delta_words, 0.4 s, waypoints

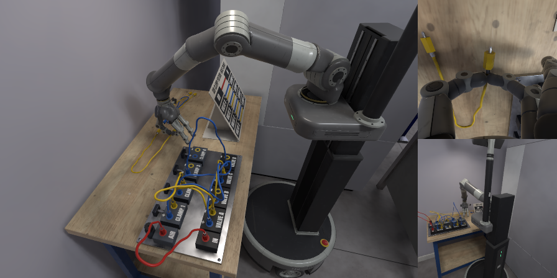R -199 697 850, 7 100 -3, 93 -7 -35, 0, tips 0 -13 158, 30 101 174, 0 8 161, -30 100 174. Base. Camera 747, -1 65 76, 100 2 0

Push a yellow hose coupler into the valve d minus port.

R up 8 tipaway 0 open 1t500518488i500497501m500472479r500495502 B500500500
